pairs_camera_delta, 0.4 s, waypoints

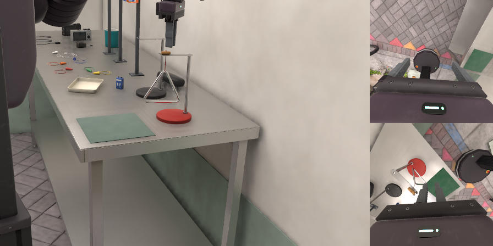R -43 -240 1264, -7 93 37, -25 34 -91, 18. L -637 -305 1069, -6 93 37, 82 -16 55, 110. Camera 522, 6 -93 -37

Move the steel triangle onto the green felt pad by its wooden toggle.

R: position x=-11 y=-20 z=+49 rotation rx=+2.1 ry=-23.9 rz=-10.0 | L: position x=+0 y=+0 z=+0 rotation rx=+0.1 ry=+0.0 rz=+0.0
